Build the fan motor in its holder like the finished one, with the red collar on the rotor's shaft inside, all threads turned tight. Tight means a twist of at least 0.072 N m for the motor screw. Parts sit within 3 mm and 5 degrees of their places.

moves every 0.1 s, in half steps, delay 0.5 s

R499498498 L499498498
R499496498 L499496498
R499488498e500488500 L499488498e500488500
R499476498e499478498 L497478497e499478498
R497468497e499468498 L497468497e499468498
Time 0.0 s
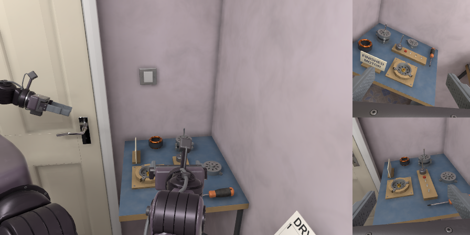C525 R499602393492533594600503507110e487631278 L400595463589540521533472410110e290618425

R497458497e503460500 L499458496e500460503
R499450498e507452502 L499448498e501452507
R499452498e506454501 L499452498e501452504
R499454498e503456500 L499454498e500456503
R497456497e500458500 L499456498e500458500
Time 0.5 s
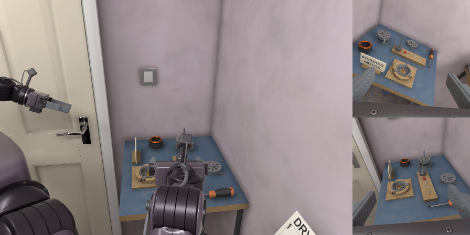C525 R499598393492533594600503507110e487628278 L400591463589540521533472410110e290616425

R499458496e499458498 L499458498e499458498
R499460498e500458500 L497460497e500458500
R499458498e501458502 L497458497e500458500
R499456498e500458500 L499456498e500456500
R499456498e500456500 L499456498e500456500
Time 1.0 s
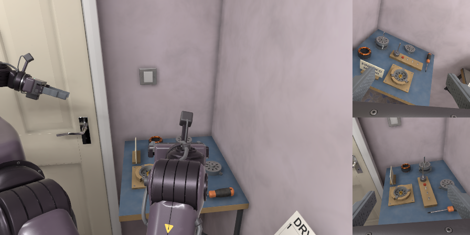C525 R499585393492533594600503507110e488616278 L400578463589540521533472410110e290604426

R497458497e499458498 L499458498e500458500
R497456497e502456499 L499456498e498456501
R499456498e503458500 L497456497e498458501
R500460497e500460500 L497460497e500460500
R500462497e499462498 L499462498e500462500
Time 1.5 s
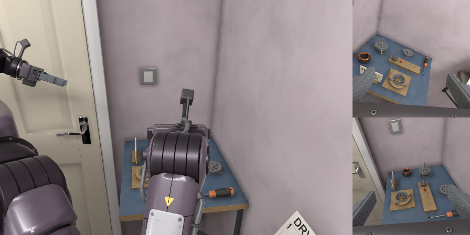C525 R499574393492533594600503507110e488604278 L400566463589540521533472410110e290592426

R499460498e500460500 L499460498e500460500
R497458497e500458500 L499458498e500458500
R497460497e497460500 L497460497e499460498
R497470497e493466498 L497470497e499466493
R499480498e493476498 L499480496e499476496
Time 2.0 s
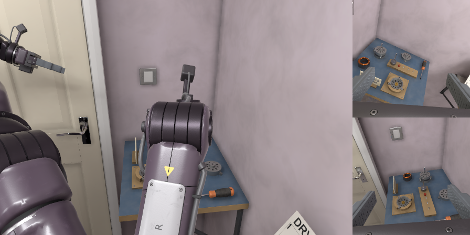C525 R499562393492533594600503507110e488593278 L400555463589541521533472410110e290580426

hold
hold
L499498498
hold
hold
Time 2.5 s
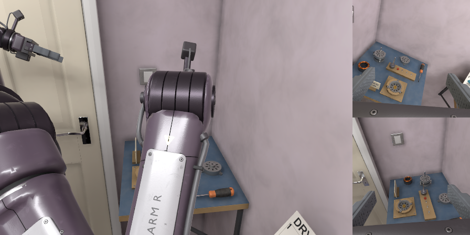C525 R499553393492533594600503507110e487582278 L400545463589540521533472410110e290570426

hold
B505499491
R497498497 L499498498 B515496475
B525493458
B532491447
B535489441
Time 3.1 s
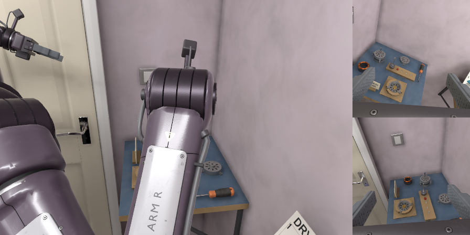C525 R499552393492533594600503507110e487581278 L400545463589540521533472410110e290569425

B535489441
B531491448
B523494460
B512496477
hold
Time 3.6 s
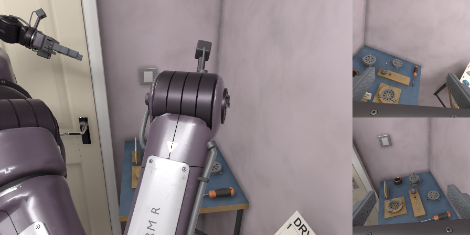C525 R510552385503533594600502496110e487581273 L420544466591540510523472407110e308568442

hold
hold
hold
hold
hold
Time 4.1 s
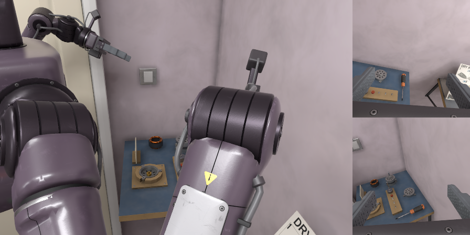C525 R532553371519533592598503479110e486582265 L457545466591541494506472404110e340569462

hold
hold
hold
hold
hold
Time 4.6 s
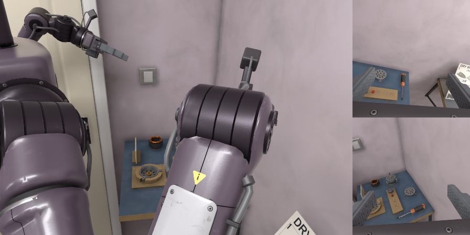C525 R529552371519534592598503479110e486581264 L454545466591540494506472404110e339568462

Le509506505
Le513512507
L499498498500500500494e513512507
L498508504500496500500e512512503
L500520510500492503500
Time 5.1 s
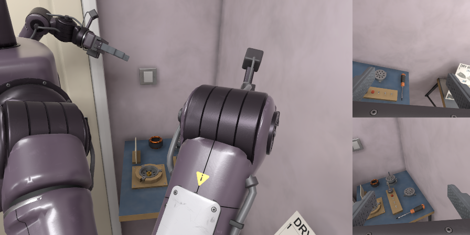C525 R530552371519533592598503479110e486581265 L455544466591540494506472404110e339569462

L505542522499486506500
L509568537499478508500
L514586546498472510500
L514592550496468511500
L511594552496466511500
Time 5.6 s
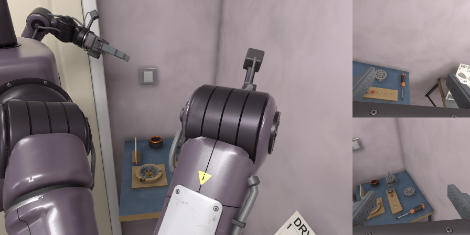C525 R530552371519533592598503479110e486581265 L455545467591541495508472404106e342571463

L510594551498466510500e498506491
L512594550498466510500e503500500
L513592551496466511500
L511594552497466512500
L511594552497466512500
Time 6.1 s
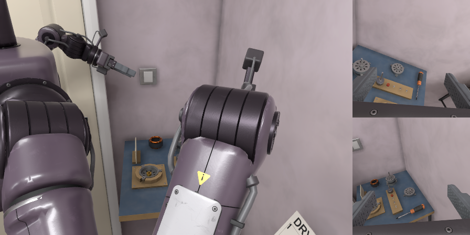C525 R530552371519533592598503479110e486581264 L459565477587548514530472409104e340575459

L511590552498466510500e530470540
L508588555499466511500e542498536
L507586556497464512500e555540520
L508584555496464511500e564568503
L512582550496466511500
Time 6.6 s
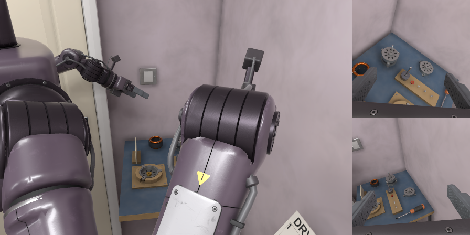C525 R530552371519533592598503479110e486581264 L463592492572558538560474424104e341573460

L510580548497466512500
L510576548499466511500
L510574548499466511500
L509574549496466511500
L509574549496464511500
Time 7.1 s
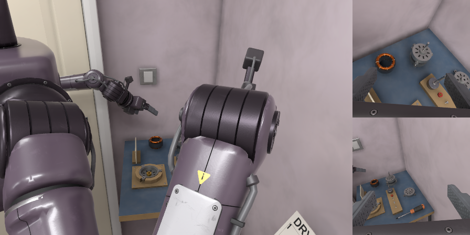C525 R530552371519534592598503479110e486581265 L466617507549566556584481450104e353578467

L509572549498466510500
L509568547498468510500
L506554536499474508500
L503534523499482506500
L500516513500490503500
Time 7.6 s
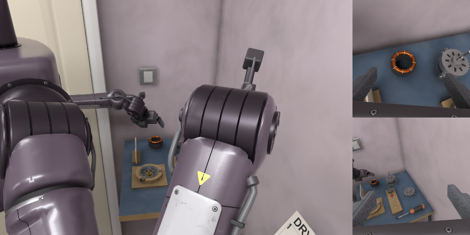C525 R530552371519533592598503479110e486581265 L470639521521573566597490480104e372590466

hold
hold
hold
L497500500
hold
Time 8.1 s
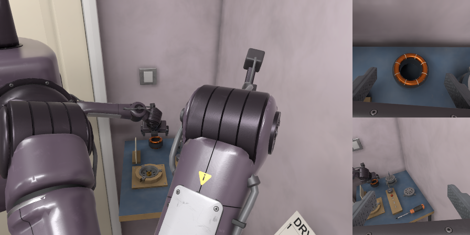C525 R530552371519533592598503479110e486581265 L473656532496575566600500507104e392592466

hold
hold
L496498498
hold
hold
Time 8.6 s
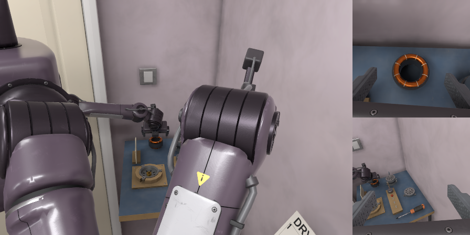C525 R530552371519533592598503479110e486581265 L473656532495575566600500508104e393592466

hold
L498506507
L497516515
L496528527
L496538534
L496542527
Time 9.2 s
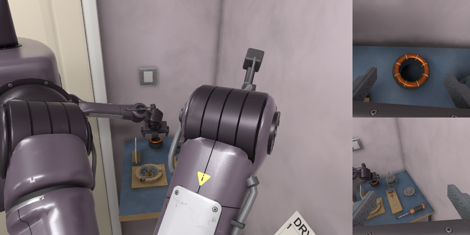C525 R530552371519533592598503479110e486581265 L472657532495575566600500508104e393592466

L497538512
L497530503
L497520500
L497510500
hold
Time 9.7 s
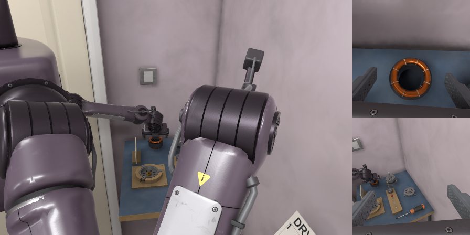C525 R530552371519533592598503479110e486581265 L472663538495575566600500508104e397592467

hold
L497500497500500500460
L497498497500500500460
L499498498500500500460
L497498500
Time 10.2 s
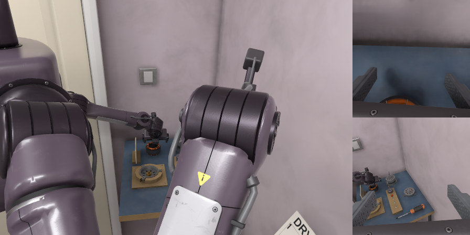C525 R530552371519533592598503479110e486581265 L472671540495575566600500508104e402592465

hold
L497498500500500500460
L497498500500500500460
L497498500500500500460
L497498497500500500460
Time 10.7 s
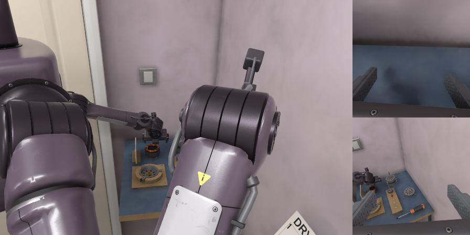C525 R530552371519533592598503479110e486581265 L472671540495575566600500508104e402592465

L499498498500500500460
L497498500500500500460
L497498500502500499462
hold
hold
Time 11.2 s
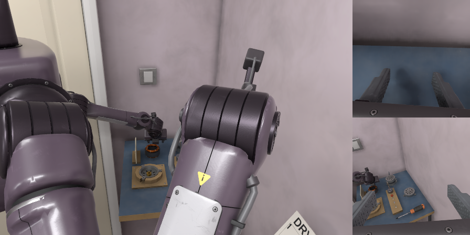C525 R530552371519533592598503479110e486581265 L472671540495575566600500508064e402592465

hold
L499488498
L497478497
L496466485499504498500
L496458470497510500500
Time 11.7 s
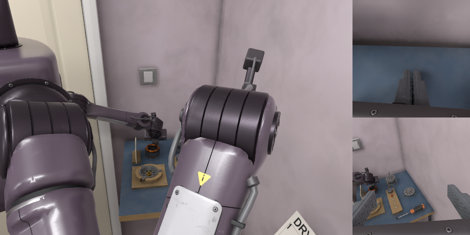C525 R530552371519533592598503479110e486581265 L472671540495574567600500508000e401592465

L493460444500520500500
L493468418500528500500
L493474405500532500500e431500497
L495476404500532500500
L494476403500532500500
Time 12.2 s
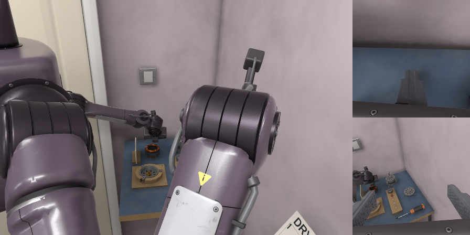C525 R530552371519533592598503479110e486581265 L472667539496575566600500507000e398592466

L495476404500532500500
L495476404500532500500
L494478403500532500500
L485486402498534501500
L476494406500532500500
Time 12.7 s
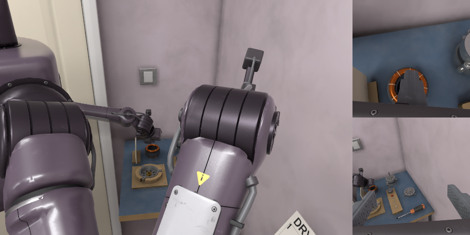C525 R530552371519533592598503479110e486581265 L471658517513575565598500481000e378591467

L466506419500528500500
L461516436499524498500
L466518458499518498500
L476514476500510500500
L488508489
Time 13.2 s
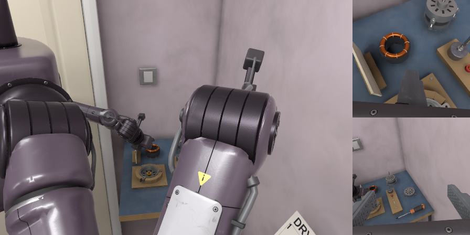C525 R530552371519533592598503479110e486581265 L469652490532575558587500451000e366582470

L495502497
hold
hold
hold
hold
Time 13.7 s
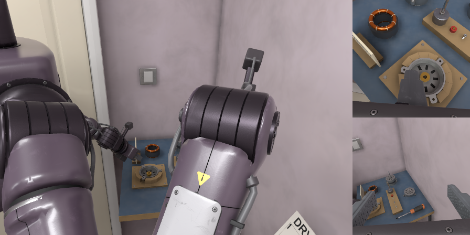C525 R530552371519533592598503479110e486581265 L460655475543575551576500435000e360573473

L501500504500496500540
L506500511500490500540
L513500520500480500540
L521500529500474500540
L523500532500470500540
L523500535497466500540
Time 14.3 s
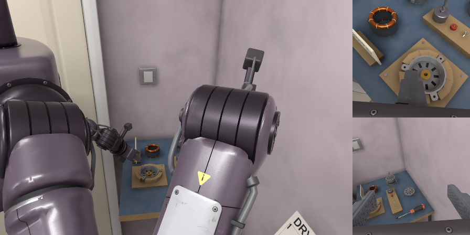C525 R530552371519533592598503479110e486581265 L460655475543575551576500435000e359573473

L522500537497464500540
L517502537500466500540
L514500537500466500537
L514500540500466500500
L510502541500466500500
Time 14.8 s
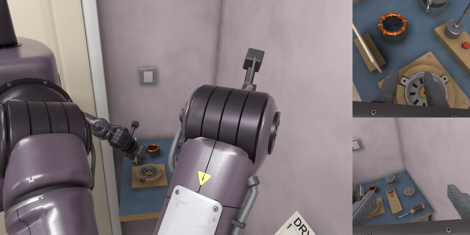C525 R530552371519533592598503479110e486581265 L465656482531575559589499454045e365581471

L508500542500466500500
L504500540500466500500
L501498543500466500500
L499500544499466498500
L497500544499466498500
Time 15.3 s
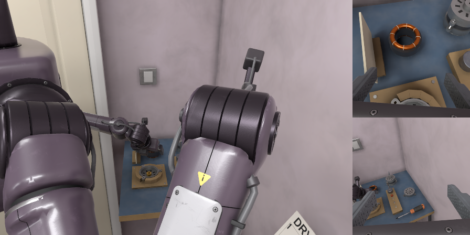C525 R530552371519533592598503479110e486581265 L470656493509576565599499486103e375594463

L495500542498468501500
L496500537498472501500
L497500525500480500500
L497498515502488499500
L496498508500494500500
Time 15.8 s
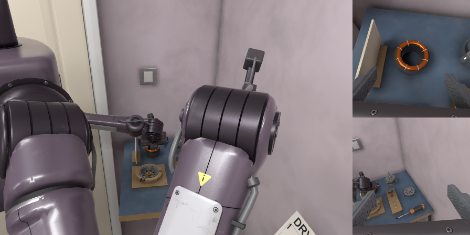C525 R530552371519533592598503479110e486581265 L472657505488576563598499520103e388599459

L497500503500498500500
L497500500
hold
hold
hold
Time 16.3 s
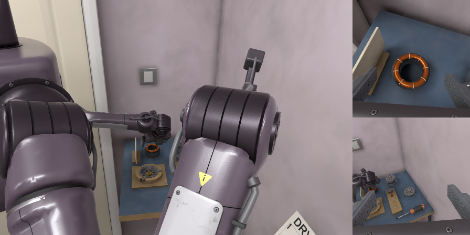C525 R530552371519533592598503479110e486581265 L472657513475577559592500539103e398599458

L494506505
L492516512
L488528523
L487536528
L489540522
L495538509
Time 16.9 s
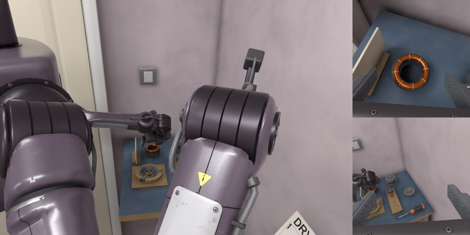C525 R530552371519533592598503479110e486581265 L472657513475577559592500539103e398599458

L497530503
L497520500
L497510500
hold
hold
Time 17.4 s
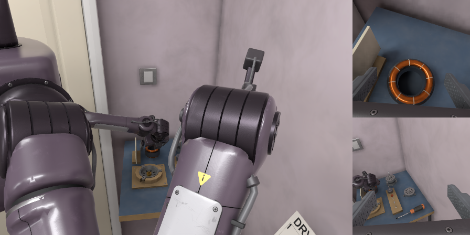C525 R530552371519533592598503479110e486581265 L469667519474577559592500540103e400599459

L499498498500500500460
L497498500500500500460
L497498500500500500460
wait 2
L497500500500500500460
L497500500500500500460
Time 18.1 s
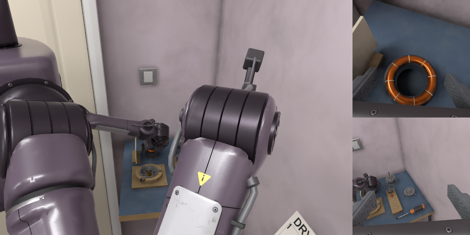C525 R530552371519533592598503479110e486581265 L469671519475577559592500539103e402599458

L497500500500500500490
L497498500500500500490
L497492500500500500490
L497484500
L499470498
L499464498
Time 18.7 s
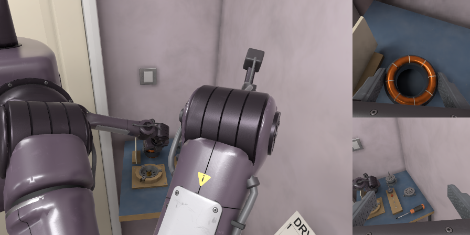C525 R530552371519533592598503479110e486581265 L469671519474577559592500540077e402599458

L497472497
hold
hold
L500494500
hold
hold
